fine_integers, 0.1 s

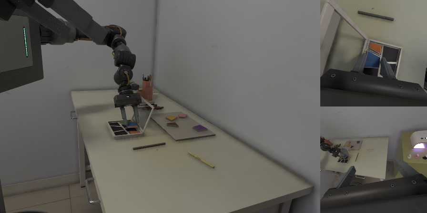R 502 -362 417, 57 60 -56, 73 -69 -1, 110. L 479 226 48, 28 -40 -88, -87 -49 -5, 42. Camera 652 -715 420, -5 95 -30, 100 7 6
50190,-36238,41666,-22864,-9774,-12068,11000,47884,22592,4752,24556,-14591,6709,4159

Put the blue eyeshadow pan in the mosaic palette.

50183,-36245,41671,-22882,-9748,-12078,11000,47870,22450,4435,24584,-14465,6834,3616
